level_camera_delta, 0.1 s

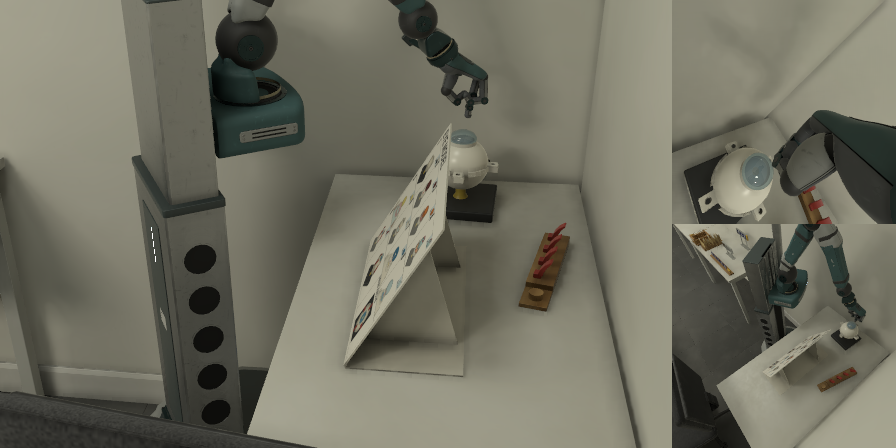R 256 670 1739, 0 100 0, 97 0 23, 0, tips 25 47 83, 17 54 126, 6 43 78. Base. Camera 887, -1 47 88, 100 2 0

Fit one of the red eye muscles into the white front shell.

R500500500500500500518t529540502i506579481m497576542 B500500500
